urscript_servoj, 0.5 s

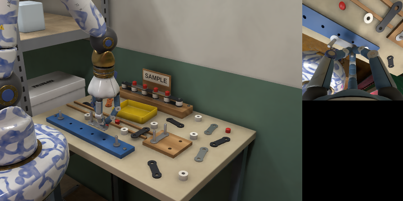R joints 1 8 -13 139 10 34 70, 339 -47 82, 0 7 -100, -4 -100 -7, 2, tips 0 -9 146, 8 4 146, -8 5 146. Torso joints 516. Base. Camera -257 -718 536, 71 58 -40, 63 -77 0
servoj([0.0120, 0.1376, -0.2281, 2.4339, 0.1767, 0.6014, 1.2301])
rq_move(251)
set_thumb([0.000, -0.009, 0.146])
set_index([0.008, 0.004, 0.146])
set_middle([-0.008, 0.005, 0.146])
set_torso([0.516])
set_base([0.000, 0.000, 0.0000])

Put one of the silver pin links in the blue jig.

servoj([0.0133, 0.1588, -0.2196, 2.4492, 0.1979, 0.5690, 1.2132])
rq_move(219)
set_thumb([0.000, 0.012, 0.133])
set_index([-0.017, -0.010, 0.126])
set_middle([0.018, -0.011, 0.124])
set_base([0.000, 0.000, 0.0003])
